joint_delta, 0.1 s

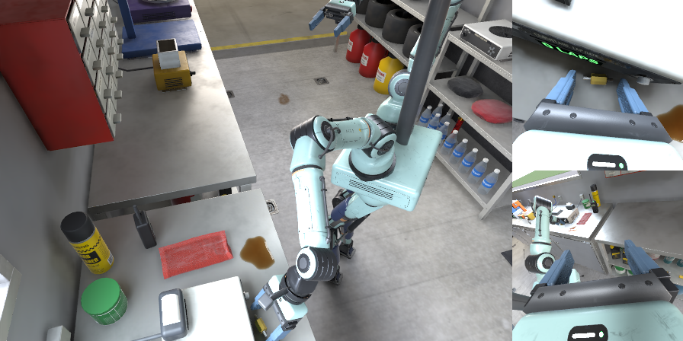R joints -8 -17 -5 117 50 69 89, 273 -63 347, 16 92 -36, 97 -21 -9, 94. L joints 60 40 -61 78 82 60 97, -7 789 25, 28 41 -87, 83 -56 0, 76. Torso joints 332. Camera -149 1052 844, 37 -59 -72, -85 -53 0

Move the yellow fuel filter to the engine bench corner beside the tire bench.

L505510508491506497498498
